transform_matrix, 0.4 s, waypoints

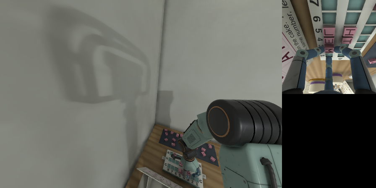R 350 -122 45, -12 -22 -97, 51 -85 13, 26, tips 0 -22 146, 20 12 146, -16 9 145. Base. Camera 65 204 742, 90 -7 -44, -7 -100 0
matrix: 0.854 0.507 -0.118 0.350 0.475 -0.851 -0.223 -0.122 -0.213 0.134 -0.968 0.045; gripper: 0.026; thumb: 0.000 -0.022 0.146; index: 0.020 0.012 0.146; middle: -0.016 0.009 0.145
base: 0.000 0.000 0.000

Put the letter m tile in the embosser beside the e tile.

matrix: 0.854 0.507 -0.117 0.349 0.475 -0.851 -0.222 -0.123 -0.212 0.134 -0.968 0.035; gripper: 0.023; thumb: 0.000 -0.020 0.146; index: 0.018 0.009 0.145
